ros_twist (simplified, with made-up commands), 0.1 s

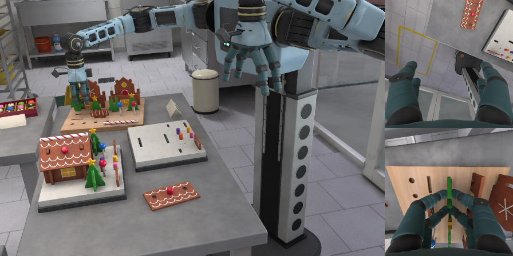R 518 -443 74, 0 0 -100, -46 -89 0, 3, tips 18 -9 131, 19 10 131, -19 6 131, -19 -6 131. L 358 327 301, 0 0 -100, 0 -100 0, 112, tips 19 66 131, 19 -66 131, -19 -66 131, -19 66 131. Base. Camera 916 945 563, -49 -77 -41, -83 56 -4

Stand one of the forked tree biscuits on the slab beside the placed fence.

right_twist: {linear: {x: -0.036, y: 0.143, z: 0.139}, angular: {x: 0.00, y: -0.01, z: 0.62}}
right_gripper: {position: 0.000}
right_thumb: {thumb_x: 0.000, thumb_y: 0.014, thumb_z: -0.010}
right_index: {index_x: 0.000, index_y: -0.027, index_z: -0.016}
right_middle: {middle_x: 0.000, middle_y: -0.025, middle_z: -0.018}
right_ring: {ring_x: 0.000, ring_y: 0.025, ring_z: -0.017}
left_twist: {linear: {x: 0.000, y: 0.000, z: 0.000}, angular: {x: 0.00, y: 0.00, z: 0.00}}
left_gripper: {position: 0.112}
left_thumb: {thumb_x: 0.000, thumb_y: 0.000, thumb_z: 0.000}
left_index: {index_x: 0.000, index_y: 0.000, index_z: 0.000}
left_middle: {middle_x: 0.000, middle_y: 0.000, middle_z: 0.000}
left_ring: {ring_x: 0.000, ring_y: 0.000, ring_z: 0.000}
cmd_vel: {linear: {x: 0.000, y: 0.000}, angular: {z: 0.00}}
